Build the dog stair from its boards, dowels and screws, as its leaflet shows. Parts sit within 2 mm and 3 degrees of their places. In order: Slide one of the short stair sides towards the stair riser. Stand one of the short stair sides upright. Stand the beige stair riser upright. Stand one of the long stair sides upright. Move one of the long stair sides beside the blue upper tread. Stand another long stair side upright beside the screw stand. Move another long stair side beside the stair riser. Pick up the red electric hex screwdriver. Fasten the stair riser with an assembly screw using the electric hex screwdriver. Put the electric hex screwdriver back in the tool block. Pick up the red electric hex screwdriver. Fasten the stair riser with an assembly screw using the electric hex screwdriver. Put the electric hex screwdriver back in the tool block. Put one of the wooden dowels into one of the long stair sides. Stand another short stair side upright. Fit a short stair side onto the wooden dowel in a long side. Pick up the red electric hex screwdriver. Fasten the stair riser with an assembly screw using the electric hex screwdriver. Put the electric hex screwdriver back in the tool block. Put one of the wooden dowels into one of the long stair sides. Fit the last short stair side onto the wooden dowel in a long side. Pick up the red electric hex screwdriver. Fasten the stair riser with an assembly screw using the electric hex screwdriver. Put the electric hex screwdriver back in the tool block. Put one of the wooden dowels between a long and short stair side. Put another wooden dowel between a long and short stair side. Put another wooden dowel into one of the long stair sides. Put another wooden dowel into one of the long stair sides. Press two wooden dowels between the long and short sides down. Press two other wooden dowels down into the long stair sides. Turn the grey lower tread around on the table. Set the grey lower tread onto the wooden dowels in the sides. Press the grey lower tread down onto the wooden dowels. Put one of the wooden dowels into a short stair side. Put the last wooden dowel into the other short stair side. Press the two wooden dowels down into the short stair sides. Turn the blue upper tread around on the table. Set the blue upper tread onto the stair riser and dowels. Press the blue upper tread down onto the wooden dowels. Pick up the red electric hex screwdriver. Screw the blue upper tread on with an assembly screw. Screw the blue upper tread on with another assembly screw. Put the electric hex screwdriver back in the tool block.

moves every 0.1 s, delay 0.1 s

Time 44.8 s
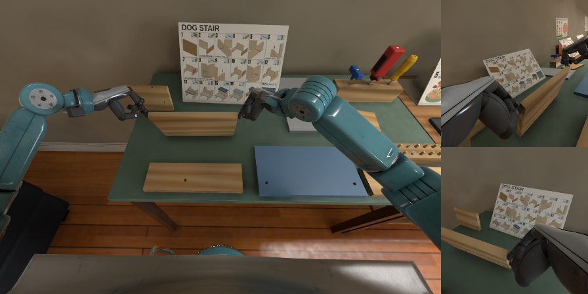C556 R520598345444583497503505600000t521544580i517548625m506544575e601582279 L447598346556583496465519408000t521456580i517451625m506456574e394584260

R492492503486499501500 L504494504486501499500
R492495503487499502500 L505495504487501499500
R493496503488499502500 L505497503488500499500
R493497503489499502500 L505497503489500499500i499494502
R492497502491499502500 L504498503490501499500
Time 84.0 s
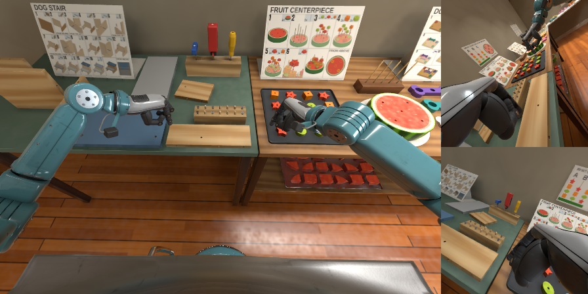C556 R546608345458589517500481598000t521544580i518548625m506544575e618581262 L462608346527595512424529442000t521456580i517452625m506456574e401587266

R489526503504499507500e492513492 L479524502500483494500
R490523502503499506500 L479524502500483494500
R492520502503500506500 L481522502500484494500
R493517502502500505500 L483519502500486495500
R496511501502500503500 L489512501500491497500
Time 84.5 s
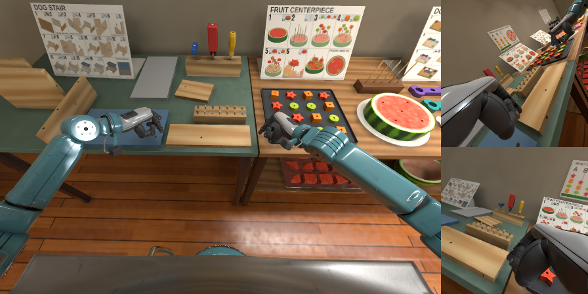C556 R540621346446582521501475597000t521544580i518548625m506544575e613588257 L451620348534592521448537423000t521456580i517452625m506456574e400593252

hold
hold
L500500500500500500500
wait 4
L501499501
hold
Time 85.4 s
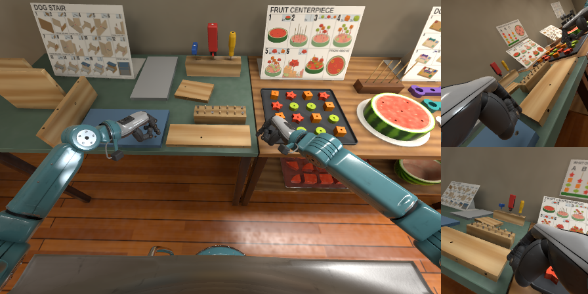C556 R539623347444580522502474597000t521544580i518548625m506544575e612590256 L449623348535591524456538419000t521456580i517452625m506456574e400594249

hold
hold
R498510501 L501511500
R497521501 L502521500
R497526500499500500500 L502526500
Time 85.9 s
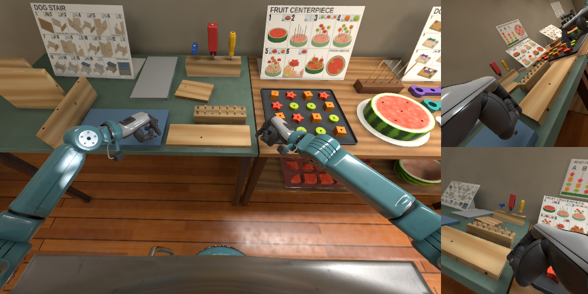C556 R538626347444580522501474597000t521544580i518548625m506544575e611590256 L449626348535591524456538419000t521456580i517452625m506456574e401594250

R497524500 L501524501
R498519500 L501520500
R499514501 L501514500
R498509501 L502509500
R496505500 L504505500
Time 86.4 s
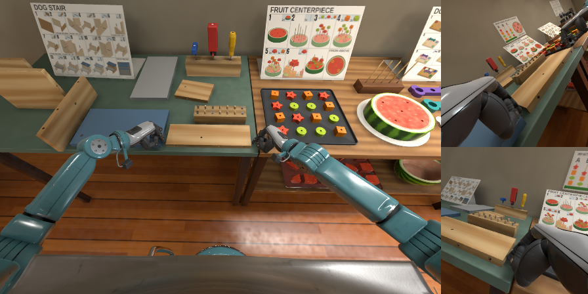C556 R537636347444580522501475597000t521544580i518548625m506544575e607594255 L450636348535591524456538419000t521456580i517452625m506456574e404597249

R494503500 L506503500
R494501500 L506501500
R494501500 L505501499
L505501499
R494501499500499501500
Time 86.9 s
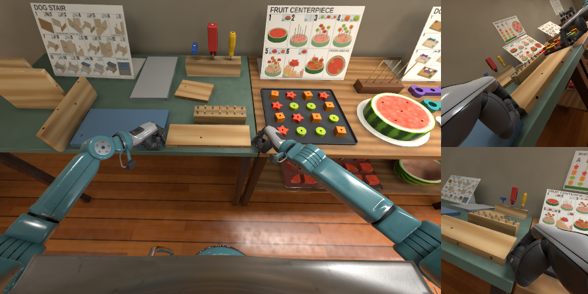C556 R536637348445580522502474597000t521544580i517547624m506544575e605595255 L451636349534591525456538419000t521456580i518455624m506456574e405597250

Ri499502500 Li499496501
hold
hold
Ri500500501 L504501498i499494502
R495498499i500501501 L504498498
R495493499i500500501 L504494499i499493502
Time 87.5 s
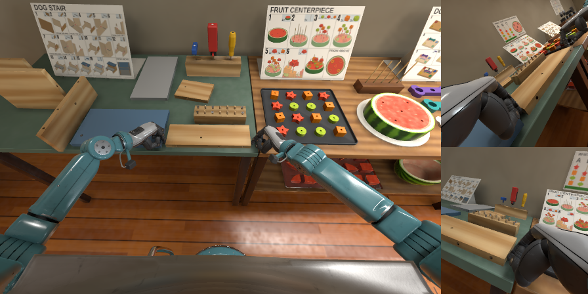C556 R536637348445580522502474597000t521544580i517548624m506544575e605595255 L451636349534591524456538419000t521456580i518455623m506456574e405597250

R495487500 L504488500
R495483501 L504483501i499492503
R495481501 L504481501i499495502
R495480502 L505480502i499492503
R494479504498499501500 L505480504498501499500i499495501
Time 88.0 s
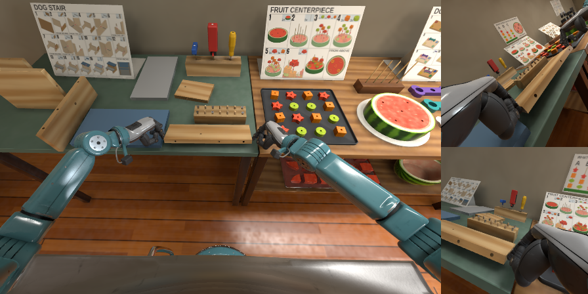C556 R536629348445580522502474597000t521544580i517549625m506544575e607593257 L451629349534591524456538419000t521456580i517453624m506456574e403596250

R495480505494499502500 L504480506494501499500
R495482506490499502500 L504482507490501499500
R495484507485499501500 L505485507485500499500i498490503
R495486506482500501500 L505487507482500500500i499495502
R495488505481500501500 L505488507481500500500i499491503
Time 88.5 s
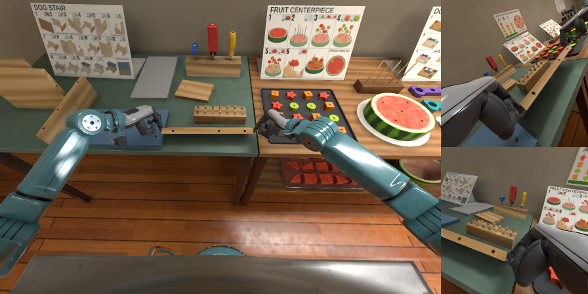C556 R536622351444583509502491600000t521544580i517549625m506544575e609588264 L451621352534594509456524413000t521456580i517453623m506456574e403592258

R495491506480499502500 L505490508480501500500i500498501
R495492507480499502500 L505493509480501499500i499495502
R494493508480499502500i500499499 L504494508480500499500i500501500
R495493508480499501500 L504494508480500500500i500498501
R494494507480499501500i500500499 L505494508480500500500i500499500
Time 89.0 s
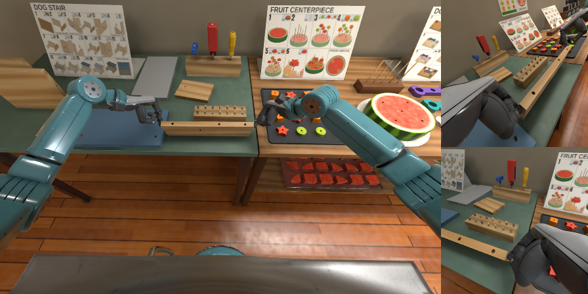C556 R536618354443580480502526597000t521544580i517549624m506544575e605580278 L451618355534591476456493410000t521456580i518455623m506456574e407585275

R495495508480499501500i499503501 L505496510480501500500i500500499
R495497508482499502500i501496499 L505497509481501500500
R495497506484500501500i501493498 L504498507484500500500i500498501
R495498503488500501500i502491497 L504498504489500500500i499496502
Ri501493497 L505499501494500500500i499497502
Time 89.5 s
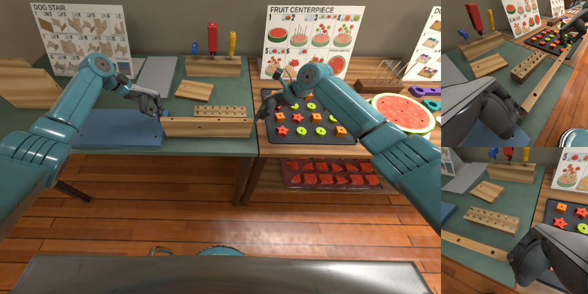C556 R536617357443569456502555583000t521544580i517548624m506544575e594574290 L451616358534579448456465417000t521456580i519459621m506456574e417573291

L505499500i500499501
R495500499i501496498 L505500500500500500500i500499501
R494501499i501497499 L504501500i500500501
R495503499i501497499 L504503500i500499501
R495503500i501496498 L505503500
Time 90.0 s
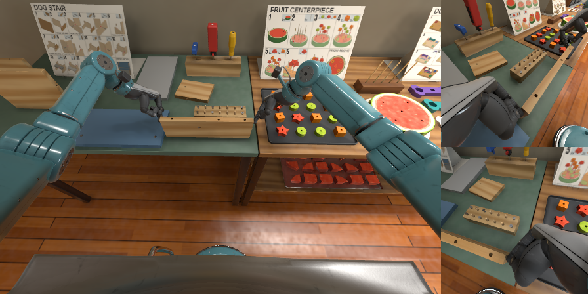C556 R536617357443568454502557582000t521544580i518542622m506544575e592573292 L451617358533577446456462419000t521456580i519462621m506456574e419571294

R495502500i500496498 L505503500i500498500
R494501499 L505502500i500498501
R495501499 L504501500i499495502
Li499493503
Li499494503
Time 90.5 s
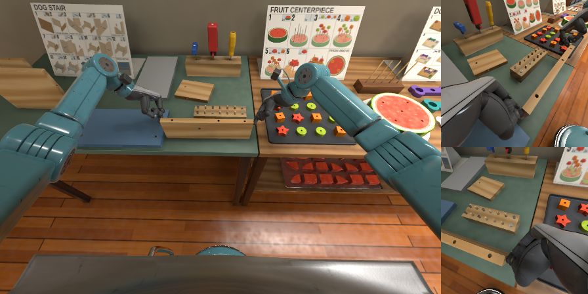C556 R536619357443568454502557582000t521544580i519539621m506544575e592573291 L451618358533577446456462419000t521456580i519463619m506456574e420571294

Li498494503
hold
Li499495502
hold
hold
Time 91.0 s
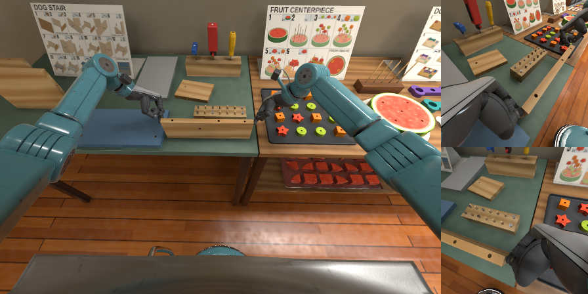C556 R536619357443568454502557582000t521544580i519539621m506544575e592573291 L451619358533577446456462419000t521456580i519461620m506456574e420571294

hold
Ri500499500
Li499496502
Ri500499500
Ri500499499 Li499497502
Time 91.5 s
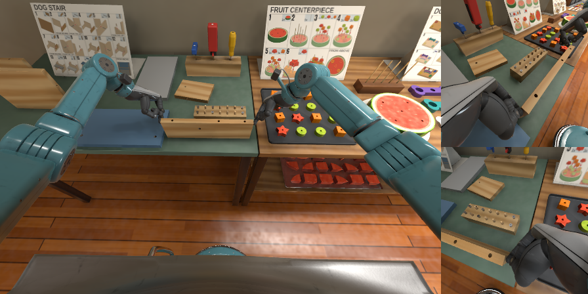C556 R536619357443568454502557582000t521544580i519540622m506544575e592573291 L451619358533577446456462419000t521456580i519460620m506456574e420571294

R494498500499500501500 L505500501499500499500
R494498501498500501500i500499499 L505500502498500499500i499497501
R495499504496499501500i500501500 L505498503497500500500
R495499505495499501500 L504498504496500500500
R495499503495500501500 L504499505495501500500
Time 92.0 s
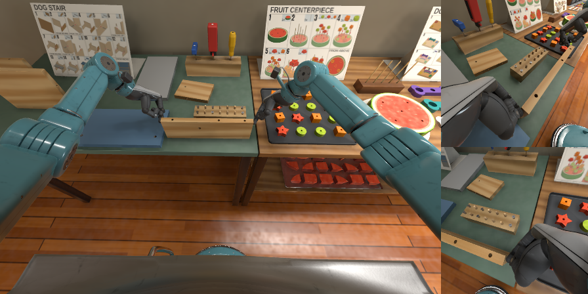C556 R536619358443566450501561579000t521544580i518541621m506544575e590572293 L451619359533575443457459420000t521456580i519461620m506456574e421569296

R494499503496500501500 L505500505495501499500i499496502
R495499502
Ri500498499 L505498501499500500500i499497502
hold
Ri500497499
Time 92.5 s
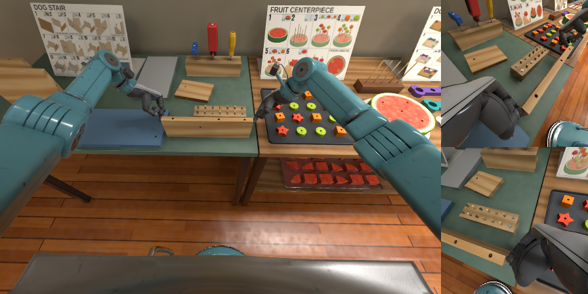C556 R536619359443563448501565576000t521544580i518542622m506544575e585570296 L451619360533572439456455423000t521456580i519462620m506456574e428561302

Ri501497499 L505499501
Ri501496498
Ri501496498 Li499495502
hold
Ri500498499
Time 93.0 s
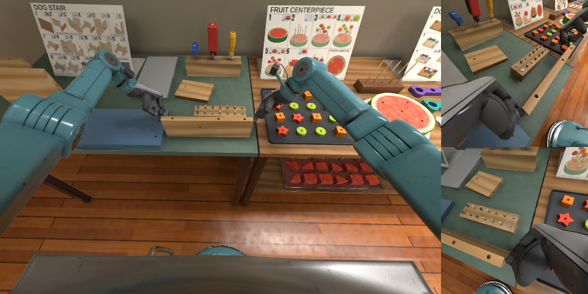C556 R536619359443563448501564576000t521544580i519537619m506544575e585570296 L451619360533572439456454423000t521456580i519462620m506456574e428561302

R495498499i500497499 Li499495502
R501497499i500499500 L499498500
R509496499 L491497500
R512487500i500499500 L487487501
R511476500i499504502 L488475500i499497502
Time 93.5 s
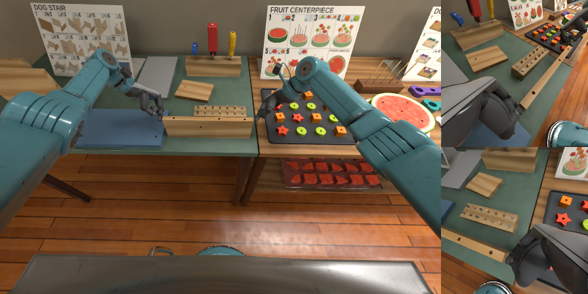C556 R538618359443563448501564577000t521544580i519537620m506544575e587570295 L449618360533572439456455423000t521456580i518457622m506456574e428560302

R508465500i499507503 L491465500i499496502
R506460499i499505502 L494460499i499497502
R505460500i499506502 L496460500
R504464500499500500500i499504501 L496465500
R503470500 L497471500
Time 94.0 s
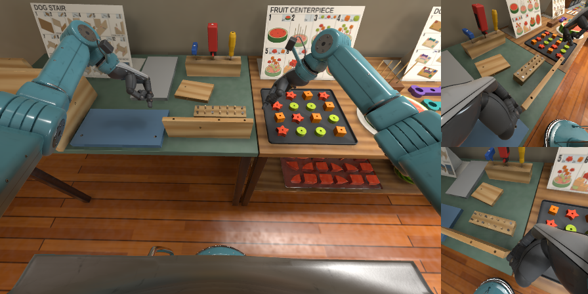C556 R542598359442563448501564577000t521544580i518546624m506544575e592563297 L445598360533572439456455422000t521456580i517452624m506456574e420557301

R503476500 L498476500
R502486500i500502501 L498485500
R501494500
L500499500
Ri499501500
